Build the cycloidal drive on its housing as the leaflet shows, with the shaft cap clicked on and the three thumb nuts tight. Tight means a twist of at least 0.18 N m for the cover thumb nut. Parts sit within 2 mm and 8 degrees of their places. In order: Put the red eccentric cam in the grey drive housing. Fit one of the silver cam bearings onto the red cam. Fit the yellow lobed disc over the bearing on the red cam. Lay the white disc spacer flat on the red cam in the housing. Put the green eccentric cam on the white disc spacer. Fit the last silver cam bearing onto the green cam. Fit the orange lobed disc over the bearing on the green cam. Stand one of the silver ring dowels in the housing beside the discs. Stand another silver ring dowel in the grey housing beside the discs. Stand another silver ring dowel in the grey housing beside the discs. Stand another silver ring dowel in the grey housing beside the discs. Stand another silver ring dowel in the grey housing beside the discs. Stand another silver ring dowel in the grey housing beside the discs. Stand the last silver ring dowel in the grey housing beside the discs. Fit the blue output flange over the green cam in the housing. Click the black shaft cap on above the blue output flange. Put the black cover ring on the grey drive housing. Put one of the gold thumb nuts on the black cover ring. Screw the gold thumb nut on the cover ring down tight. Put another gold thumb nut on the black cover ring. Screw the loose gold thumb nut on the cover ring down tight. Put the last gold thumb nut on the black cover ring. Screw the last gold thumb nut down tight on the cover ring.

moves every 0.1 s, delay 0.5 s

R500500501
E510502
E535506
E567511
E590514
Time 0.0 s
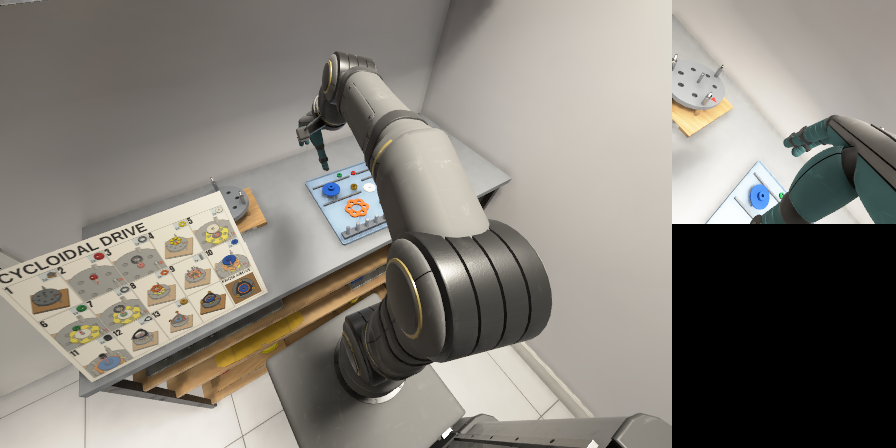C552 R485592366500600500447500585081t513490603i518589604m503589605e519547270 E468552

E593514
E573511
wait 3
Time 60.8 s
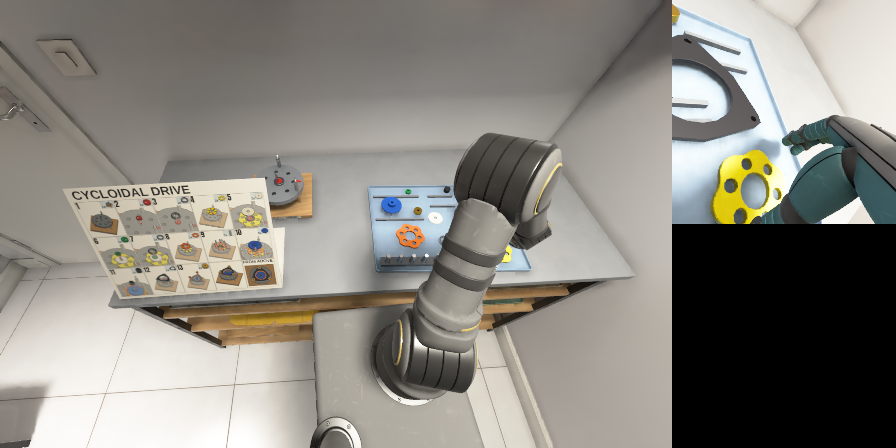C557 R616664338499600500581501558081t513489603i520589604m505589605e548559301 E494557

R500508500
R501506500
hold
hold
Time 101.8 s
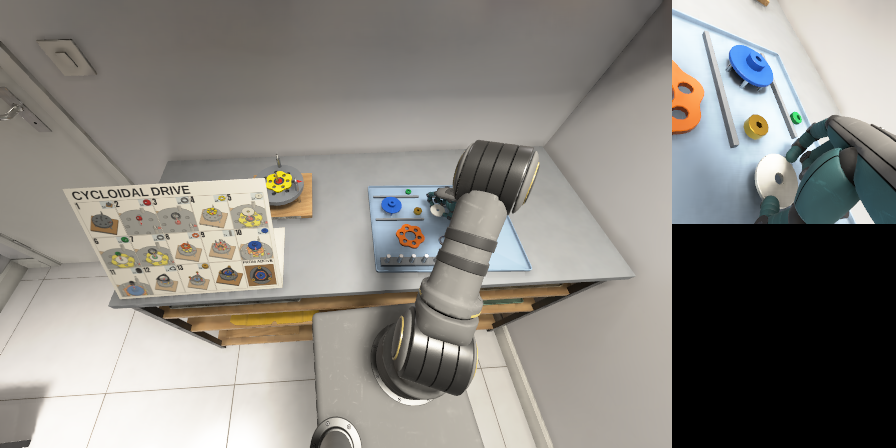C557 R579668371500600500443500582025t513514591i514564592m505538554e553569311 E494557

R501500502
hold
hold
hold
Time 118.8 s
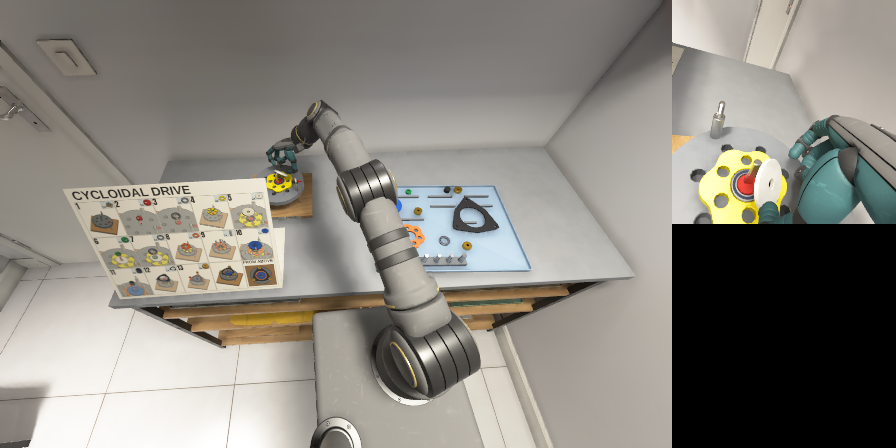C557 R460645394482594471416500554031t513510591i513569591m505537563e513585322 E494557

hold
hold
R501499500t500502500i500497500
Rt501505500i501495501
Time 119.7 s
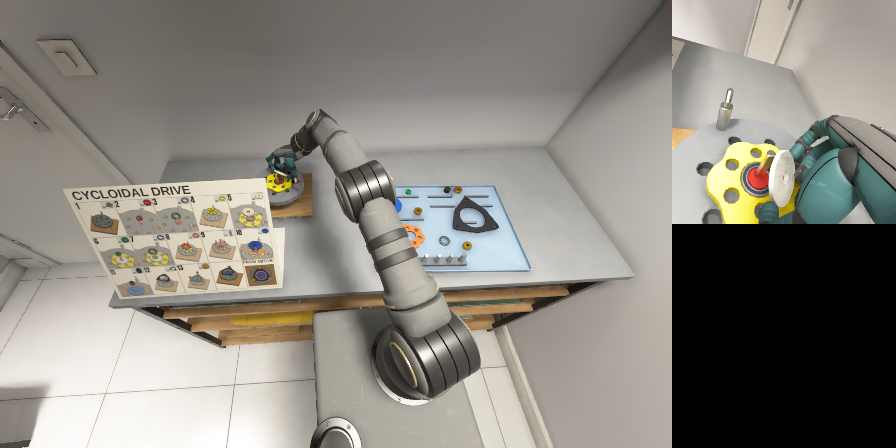C557 R459649393481594471416500554030t513510591i513568591m505537563e513585322 E494557

hold
Rt500506499i501495499m500500497
R501498500m500500497
R501497500
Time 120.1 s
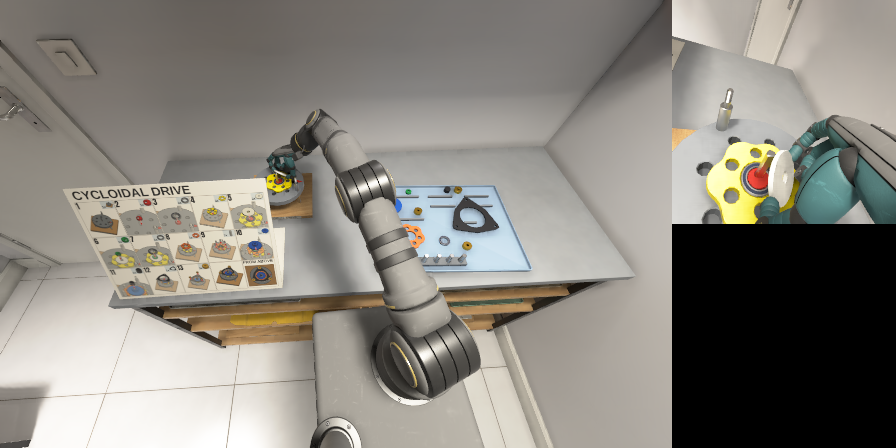C557 R459649393481594471416500554026t513513591i513565592m505537563e513585322 E494557

R501494500m500500497
R500492498
R498490496
R496489494t501505499i500494499m500500498
R495489493
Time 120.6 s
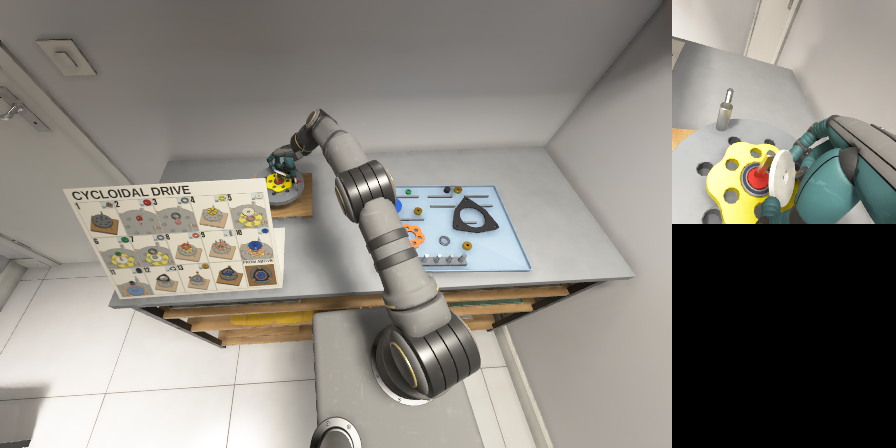C557 R459649393481594471416500554025t513514591i514565591m505537559e513585322 E494557

R495489492
R496490493m500501498
R497490493
R497491495
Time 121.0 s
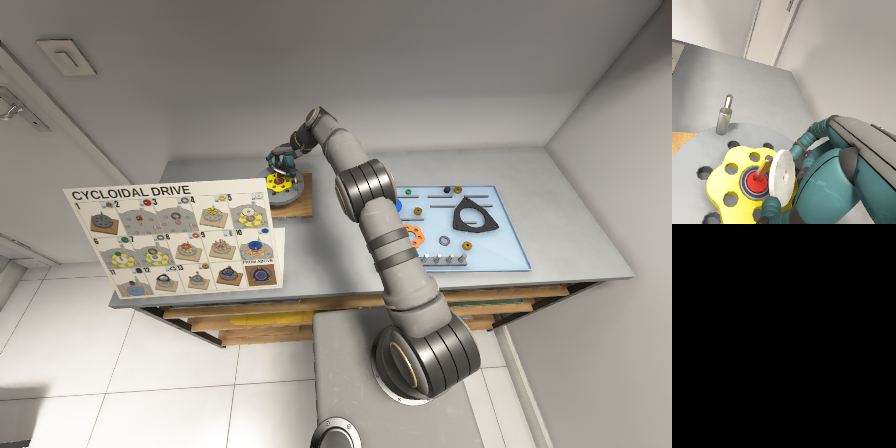C557 R459647392481594471416500554025t513514590i514565591m505537556e513584321 E494557

R498493495
hold
hold
hold
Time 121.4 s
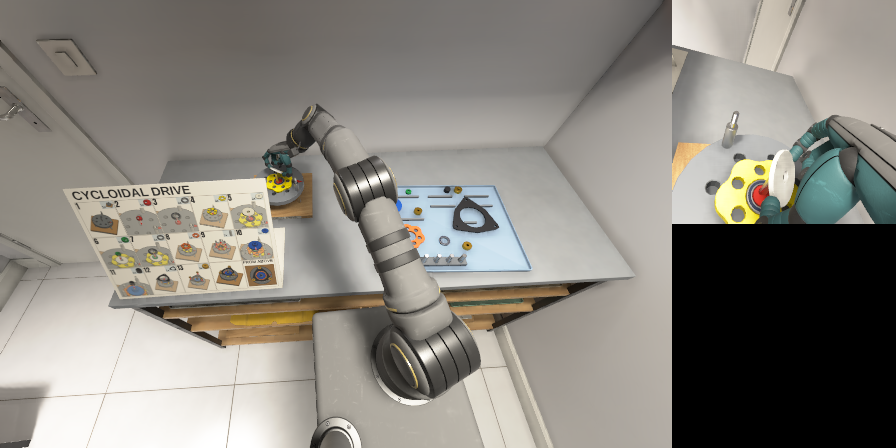C557 R457644390481594471416500554025t513514590i513565591m505537554e512580319 E494557

R500499500
hold
hold
hold
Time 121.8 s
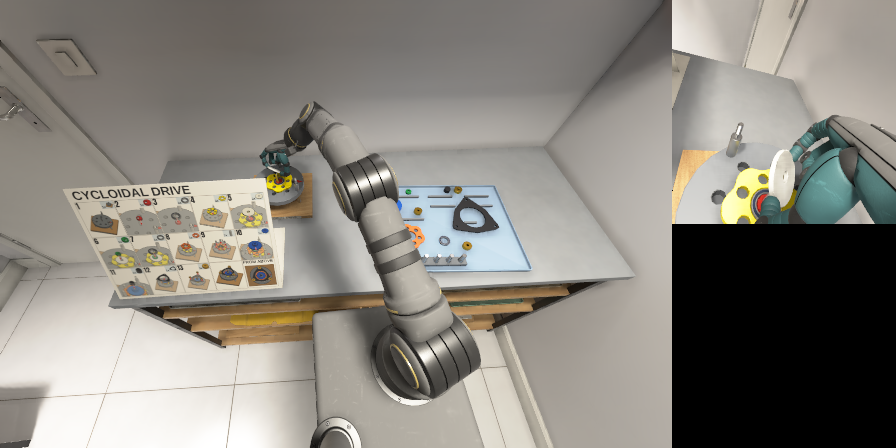C557 R456641388481594471416500554025t513514590i513565591m505538553e512578318 E494557

R500500499
R499501499
R499502498
R499502497
R499502497
R499502497
R499503498
R499503498
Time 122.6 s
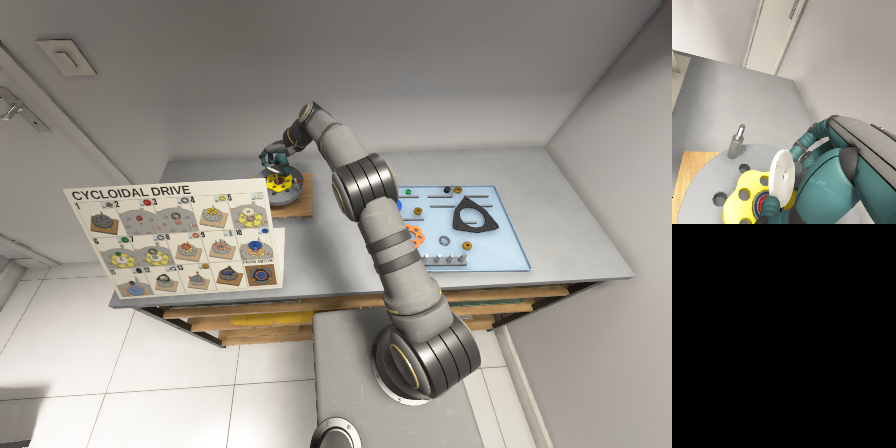C557 R455641388481594471416500554025t513514590i513565591m505538553e512578318 E494557

R500503498
R500503498
R500503499
R500503499
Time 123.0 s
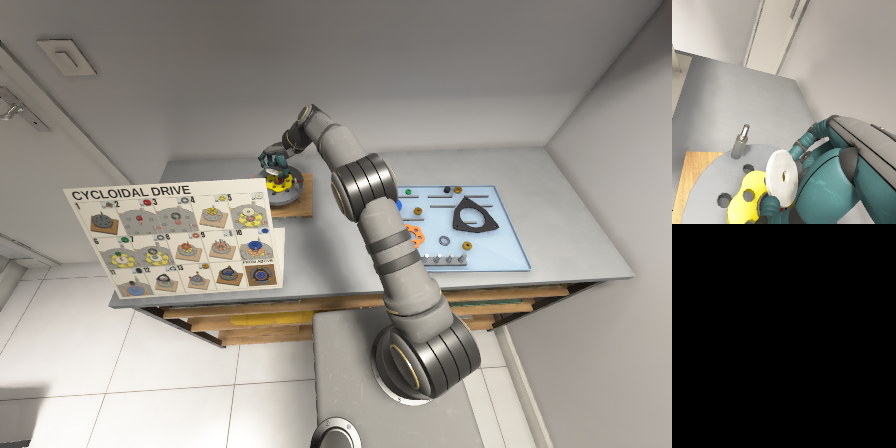C557 R455642387481594471416500554025t513514590i513565591m505538553e511578318 E494557

R500503499
hold
hold
hold
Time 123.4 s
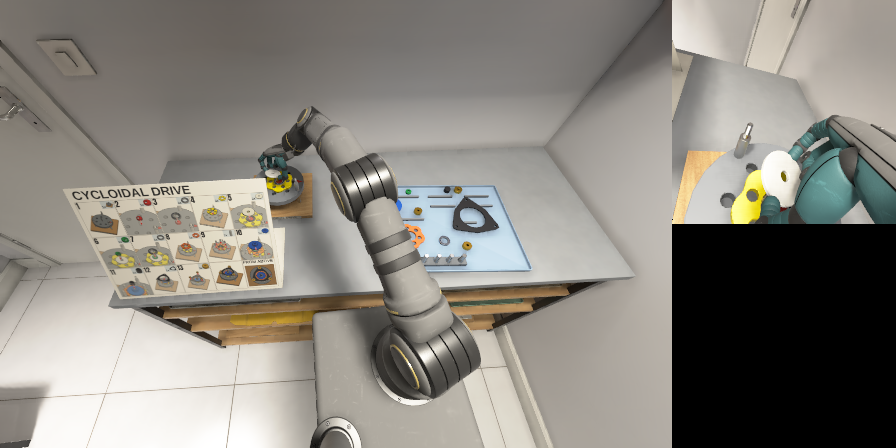C557 R454643386481594471416500554025t513514590i513565591m505538553e511577317 E494557

hold
R501498500
R501497500
R502496501502500499500
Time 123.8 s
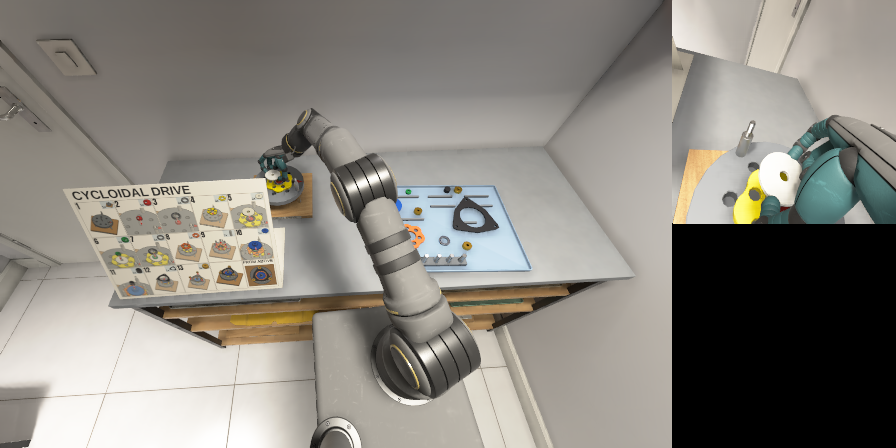C557 R454644386481594471416500554025t513514590i513565591m505538553e511578317 E494557

R502496502504500499500e496496495
R503497504506500498500
R504498505507500497500
R504499505507500496500
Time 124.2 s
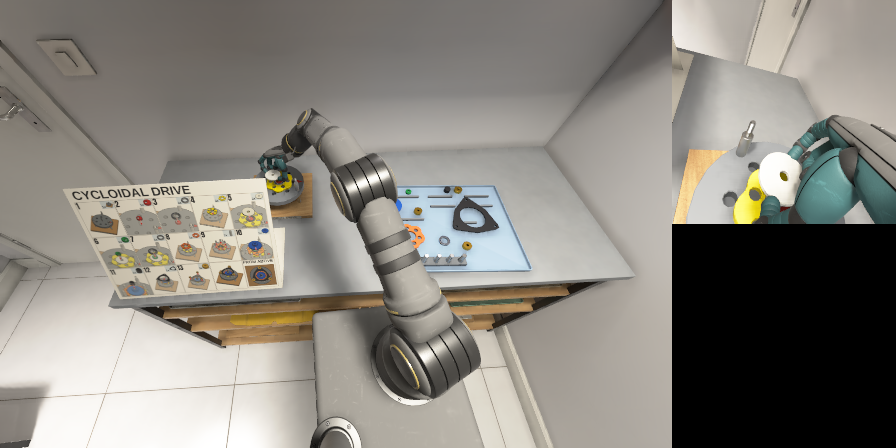C557 R454644386481594471416500554025t513514590i513565591m505538553e511578317 E494557

R505499505507500496500
R504499504506500497500
R503500502505500498500
hold
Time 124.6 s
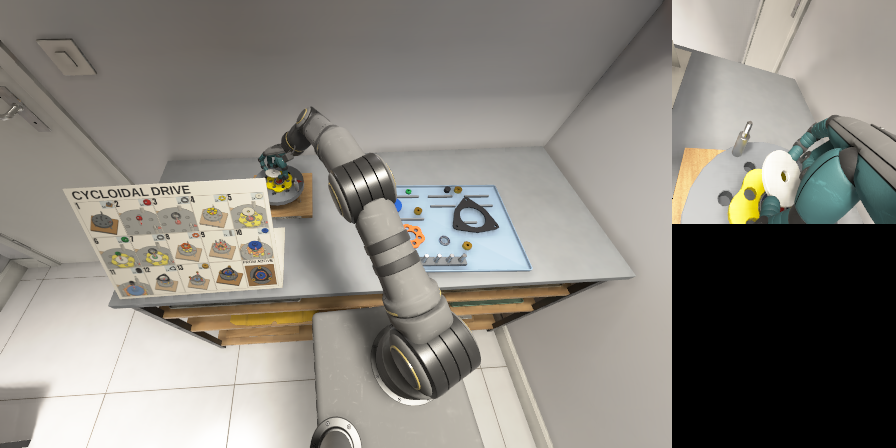C557 R455643387483595475416499554025t513514590i513565591m505538553e510576316 E494557

hold
R501499501
hold
hold
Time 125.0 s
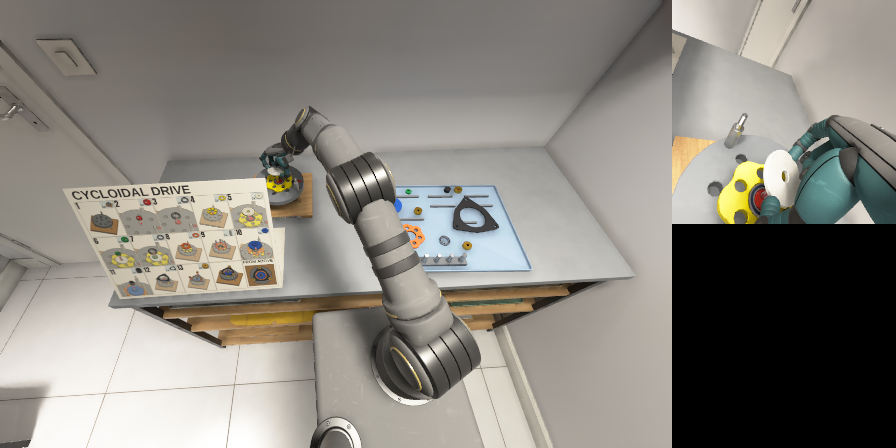C557 R456643389487598482416498554025t513514590i513565591m505538553e510575315 E494557

hold
R500499499499500501500
R500498498497500502500
R499497497494500503500
R499496497491500504500
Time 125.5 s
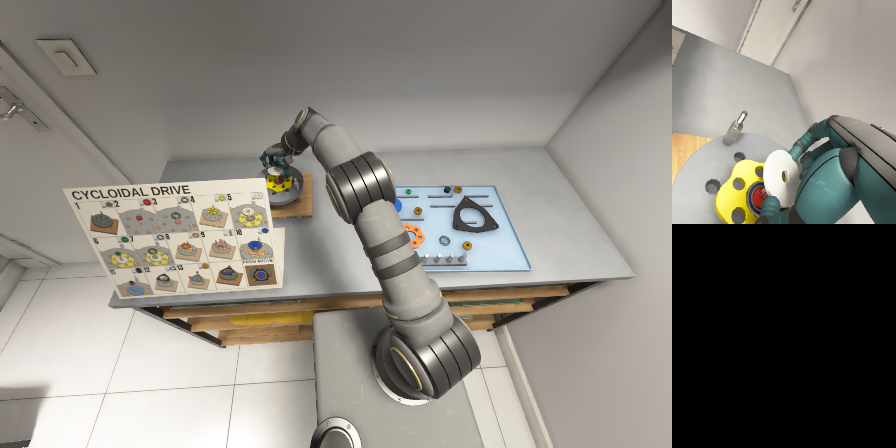C557 R456643389487598484416498554025t513514590i513565591m505538553e510574314 E494557

R498496497490500505500
R498496496490500505500
R498496495491500504500
R498497494494500503500
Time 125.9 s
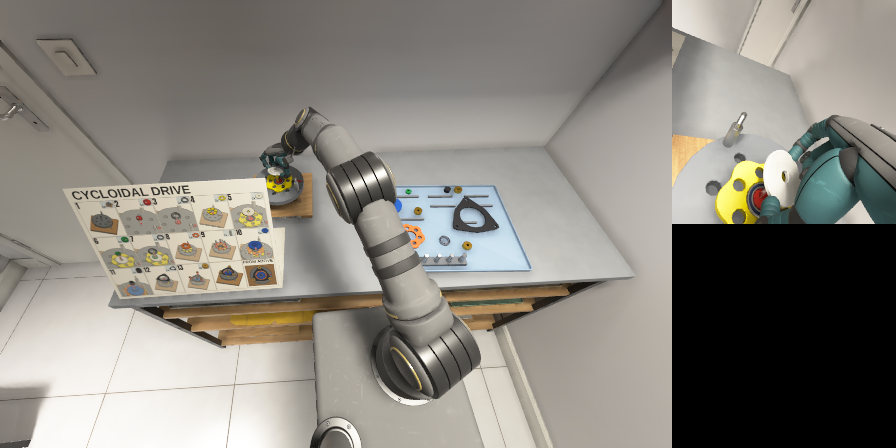C557 R456643389486598483416498554025t513514590i513565591m505538553e510574314 E494557

R497498494
R497500495
R498502496
R499504498
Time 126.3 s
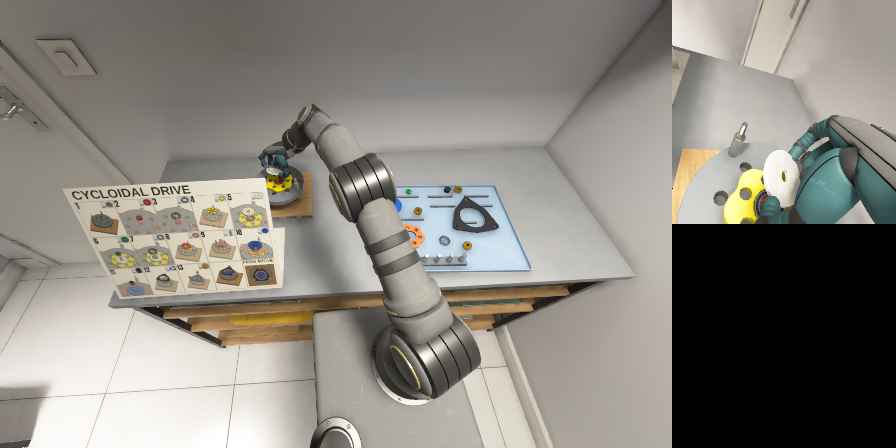C557 R455642387482594473416499554025t513514590i513565591m505538553e511577317 E494557

R500504498t499505499
R500504499
R500504499
R500505499
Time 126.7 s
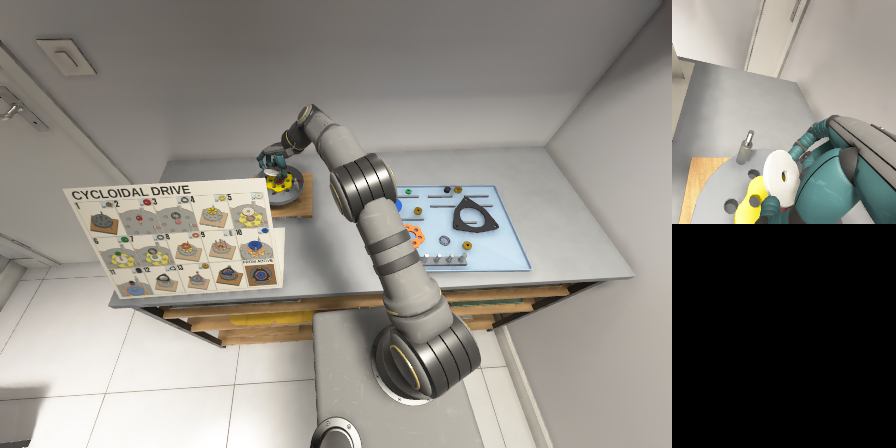C557 R454641385480593469416500555025t513514590i513565591m505538553e511577317 E494557

R500505499
R500505500
R501504500
R501503500
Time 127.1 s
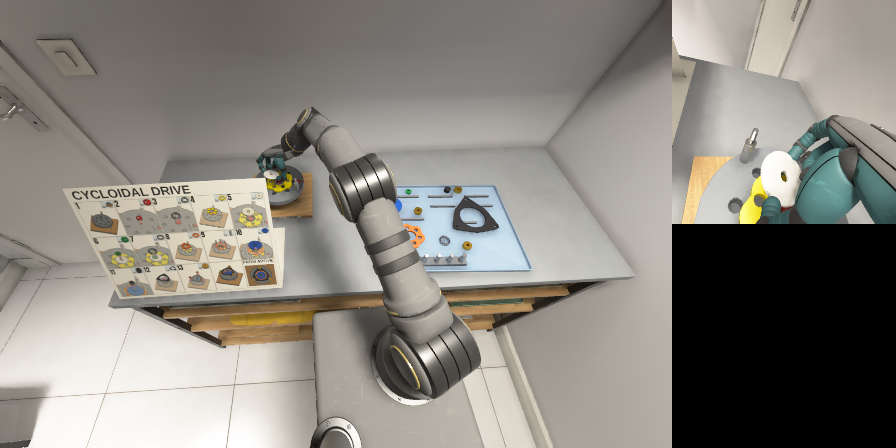C557 R453643385480593469416500555025t513514590i513565591m505538553e511577317 E494557

R501503500
hold
hold
hold
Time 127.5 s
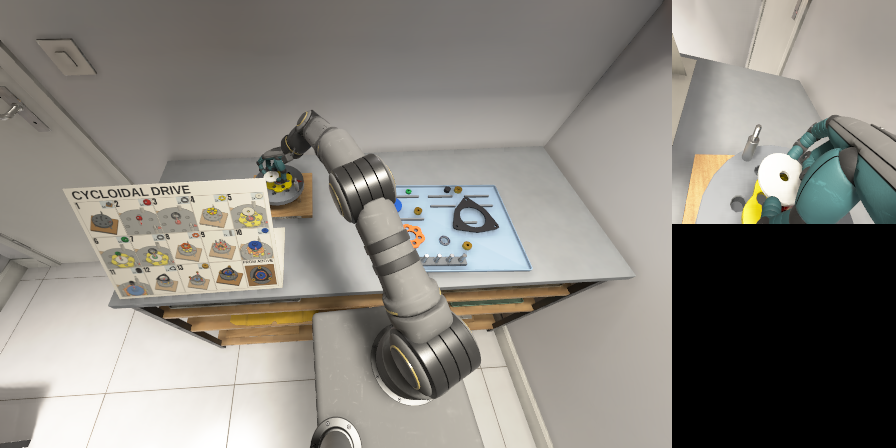C557 R453645385480593469416500555025t512514590i513565591m505538553e510577317 E494557

hold
R501498500
R501496500
R501493501
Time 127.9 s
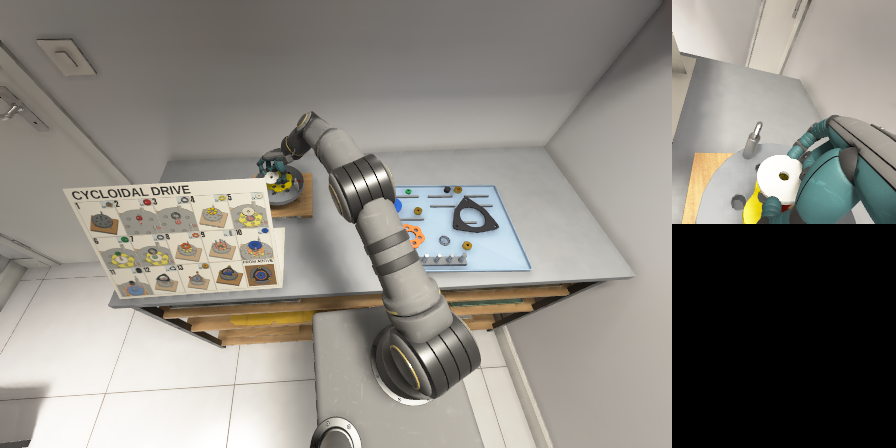C557 R453645385480593469416500555025t512514590i513565591m505538553e510578317 E494557

R502491501501500500500
R503492503503500498500
R504495505505500497500
R505498506507500495500
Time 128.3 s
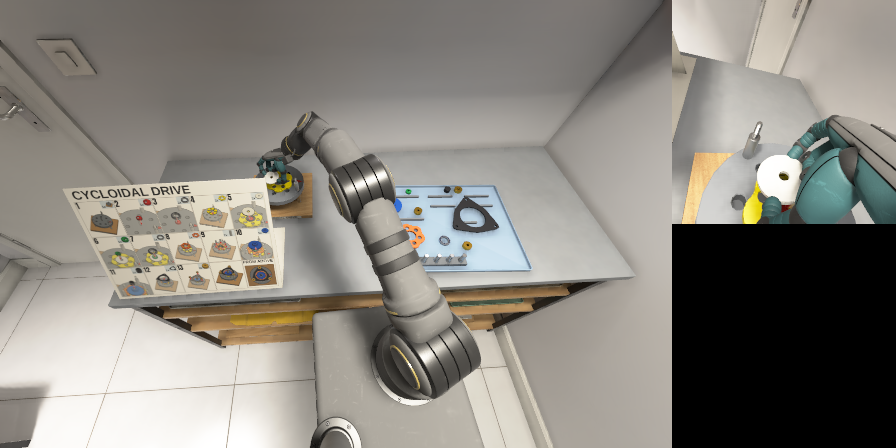C557 R453645385480593469416500555025t512514590i513565591m505538553e510578317 E494557

R505500507508499495500
R505500507508500495500
R505500507508500495500
R505500506507500496500
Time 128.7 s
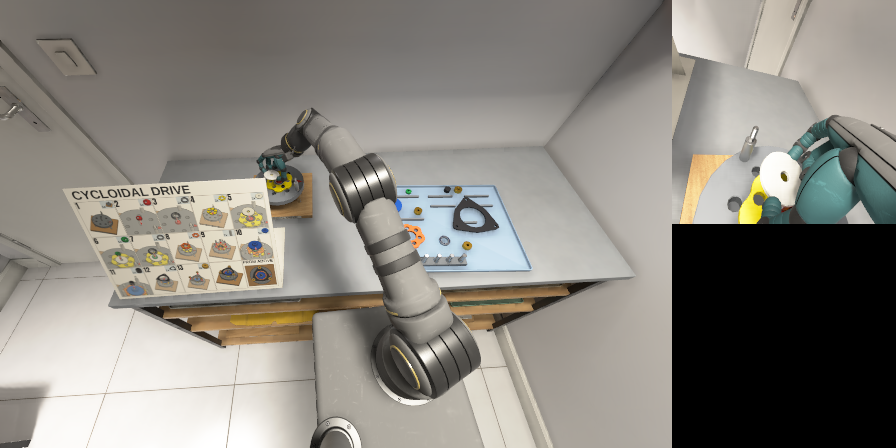C557 R454643385481594471416500555025t512514590i513565591m505538553e511577317 E494557

R504500504505500496500
R503500502503500498500
hold
hold
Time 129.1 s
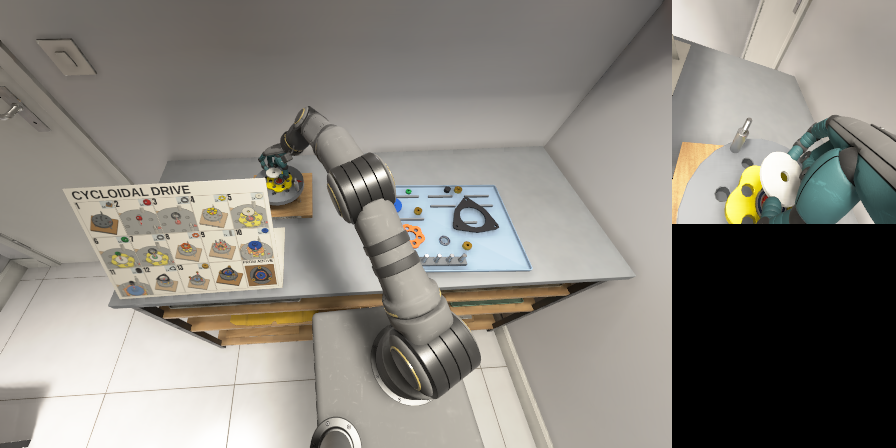C557 R455643388486597478416500554025t512514590i513565591m505538553e510576316 E494557

hold
hold
R500499500502500499500
R500500500504500498500
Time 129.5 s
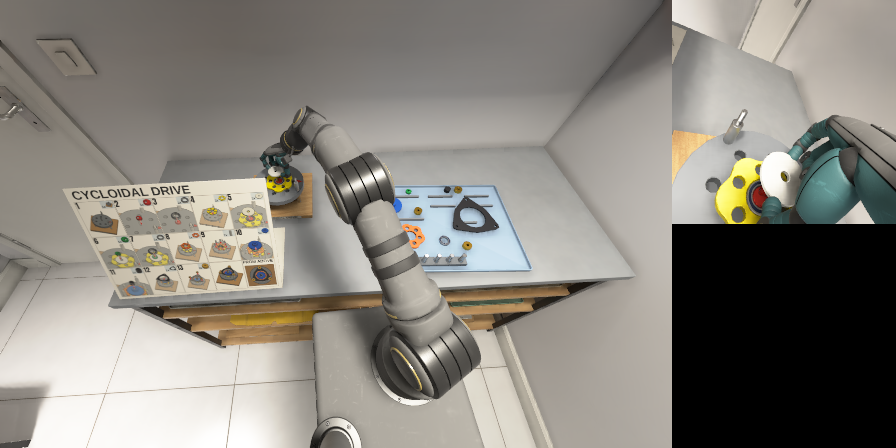C557 R456643389490598484416500554025t512514590i513565591m505538553e509574314 E494557

R500500500506500498500
R501500500506500498500t501505500
R500500500506500498500
R500501499504500498500
hold
R501501500
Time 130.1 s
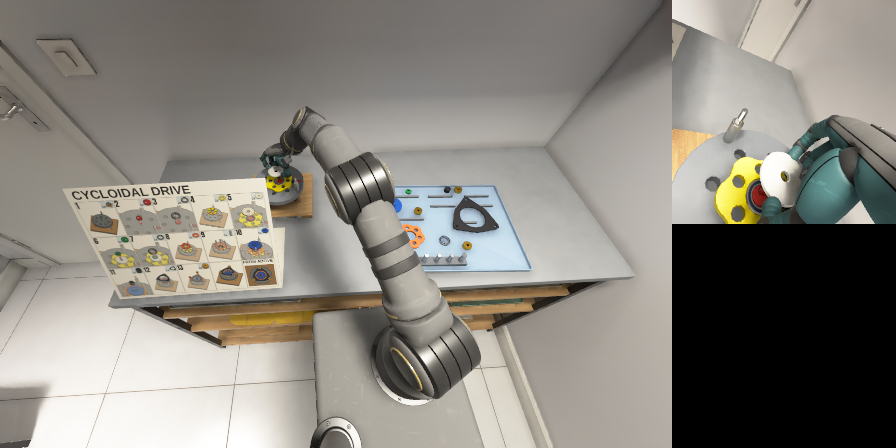C557 R456644389491598486416500554025t512514590i513565591m505538553e509574314 E494557

R501501500501500500500
R501502500
hold
R501502500
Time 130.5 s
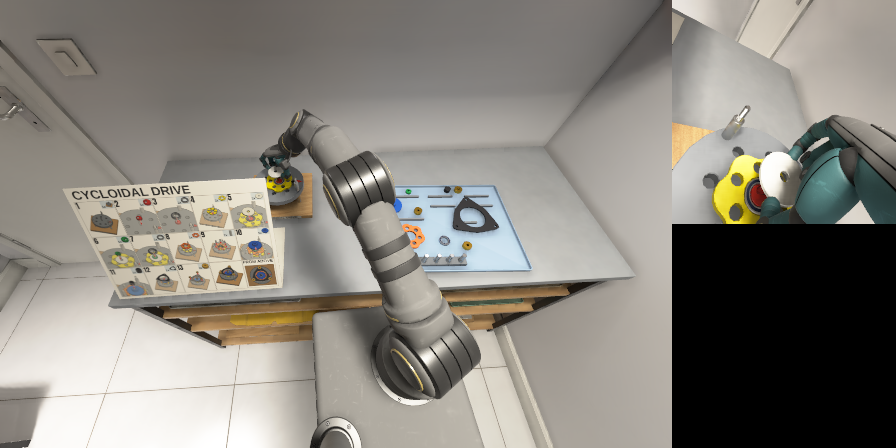C557 R456644389493599492416498554026t513513591i513565591m505538553e508572312 E494557

hold
R501502500
R501502500
hold
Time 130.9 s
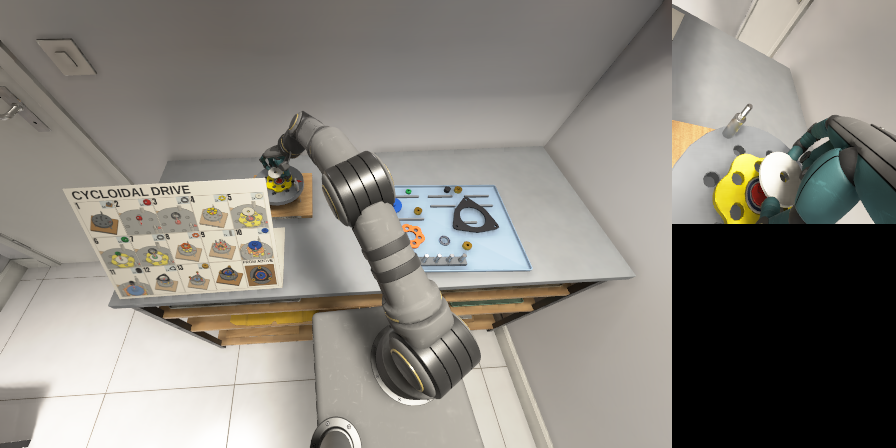C557 R456645389494600493416498554026t513513591i513565591m505538553e508572312 E494557

R501502500
R500502500
hold
hold
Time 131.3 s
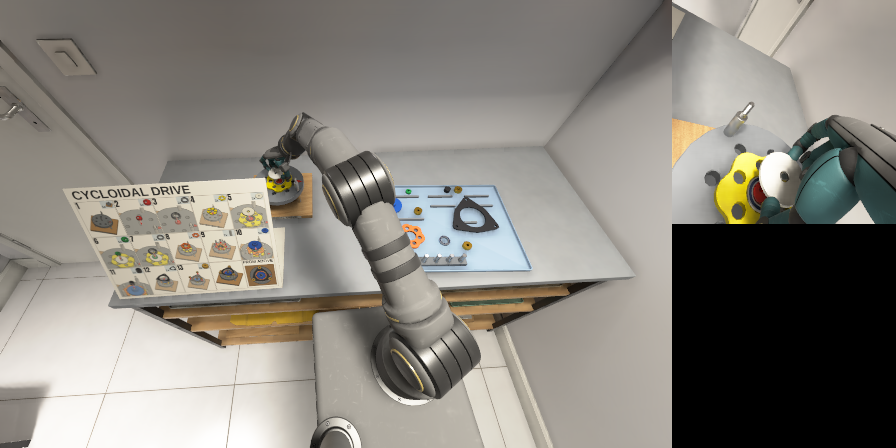C557 R456645389494600493416498554026t513513591i513565591m505538553e508572312 E494557

hold
hold
R501500500499500500500
R502502500498500501500
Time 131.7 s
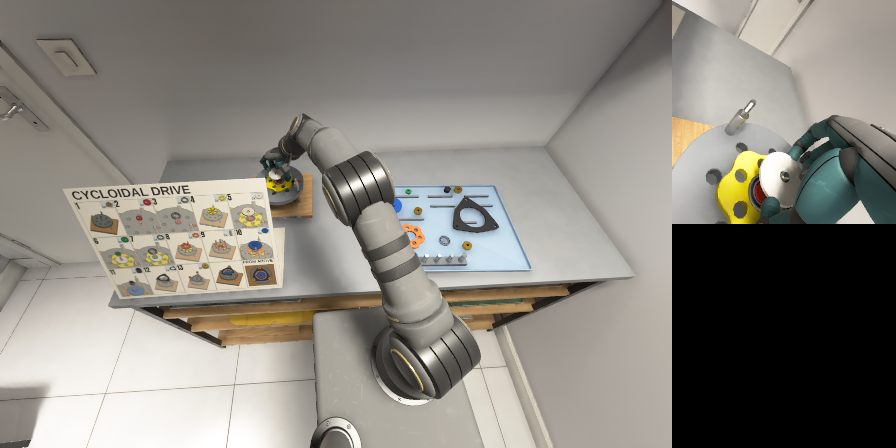C557 R456646389494600493416498554026t513513591i513565591m505538553e508572312 E494557

R502505500497500501500
R502507500
R501507500498500501500
R501507500
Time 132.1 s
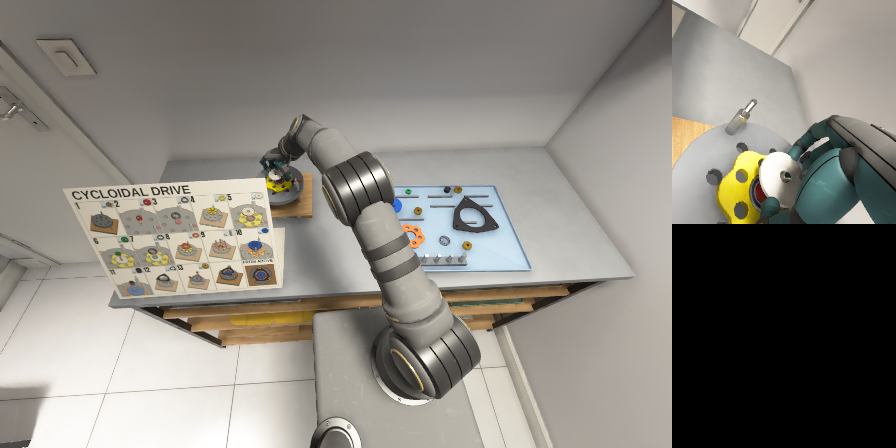C557 R456646389493600493416498554026t513513591i513565591m505538553e508572312 E494557

R501507500499500501500
R501507500
R501506500
R501505500
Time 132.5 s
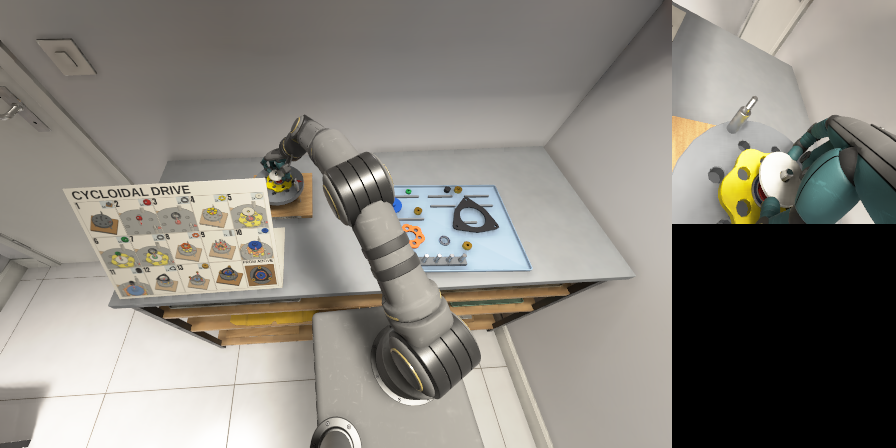C557 R456648389493599491416499554026t513513591i513565591m505538553e509573313 E494557

R501504500
hold
hold
Rt501504499i501496499
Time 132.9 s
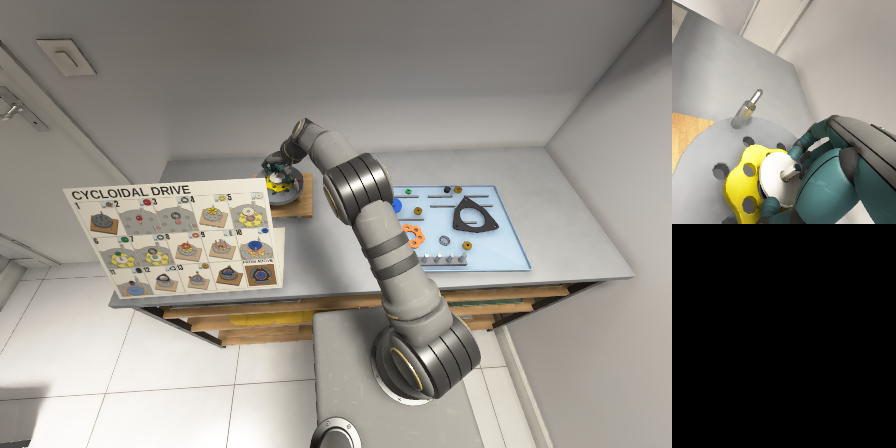C557 R456650389492599490416499554026t513513591i513565591m505538553e509575314 E494557

Rt500501500i500499500
Rt500499500i500501500
R501500500t499498501i500501500
Rt499497501i500501500
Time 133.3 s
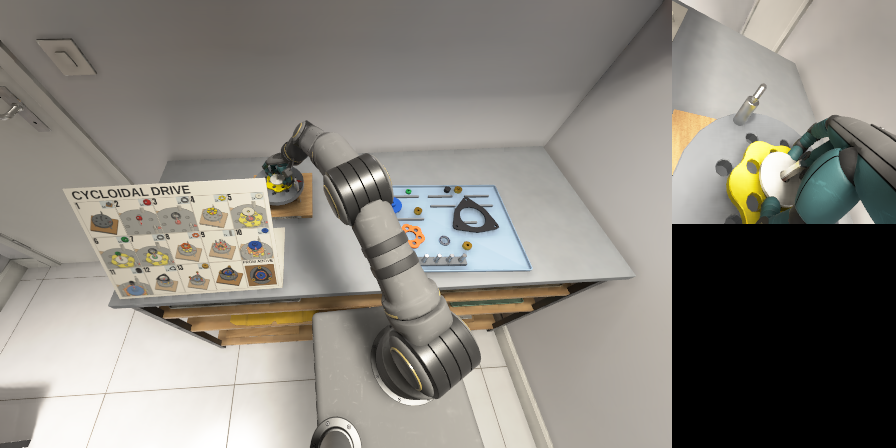C557 R456651389492599490416499554025t513514591i513565591m505538553e509575315 E494557

Rt499497501i500502500
Rt499496501i500503500
Rt499496501
Rt499496501
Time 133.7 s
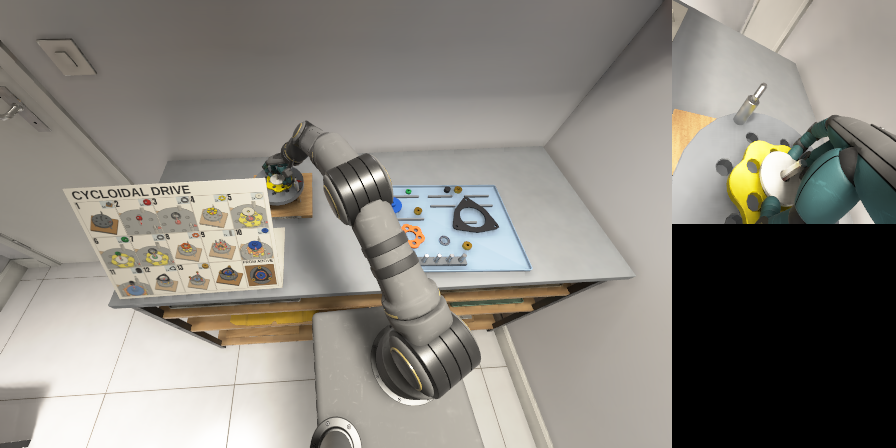C557 R456652389492599490416499554026t513513590i513566591m505538553e509575315 E494557

hold
R501500500
R501494500
R502486500t500497501
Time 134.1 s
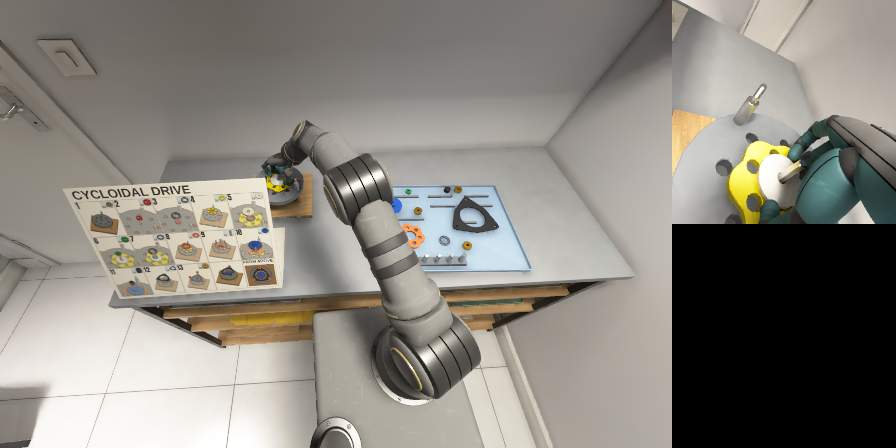C557 R456651389492599490416499554030t512511591i513568591m505538553e509575315 E494557

R503471501t501498500
R508460501t501501499m500499504
R525461503t501502499m500498506e510481491
R545471505m500499506e517481494
R561486506500499500500m500500505e522484498
R568498507500498500500m500500504
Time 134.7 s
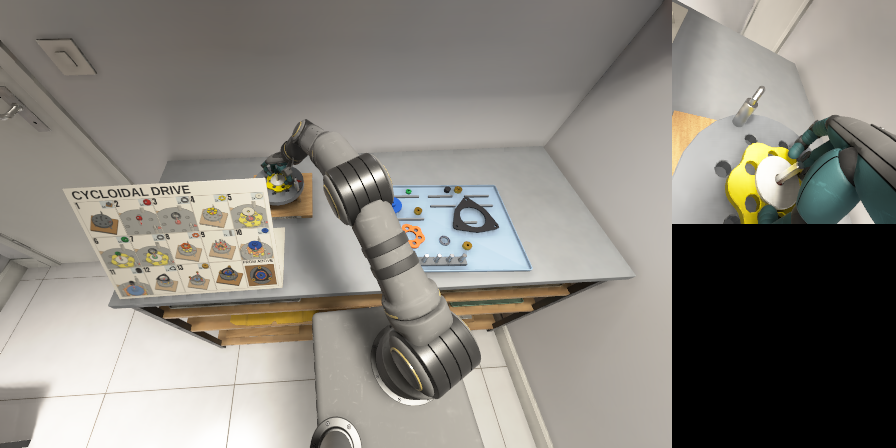C557 R456650389492599490416499554034t511508592i513569591m505538553e509574314 E494557

R569507505501496499500m500500503
R569513504501495499500
R569518503502494498500
R568520503502493498500
